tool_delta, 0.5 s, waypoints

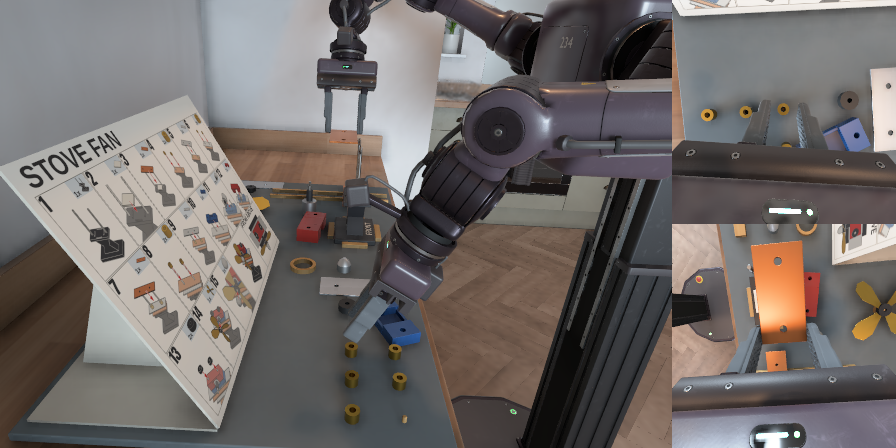R 23 164 833, -1 96 -28, -100 0 2, 50. L 41 316 429, -45 89 8, 17 0 98, 30. Base. Camera 381, 2 40 91, 100 -5 0

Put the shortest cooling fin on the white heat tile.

R498469504500500500490 L500500500 B500500500
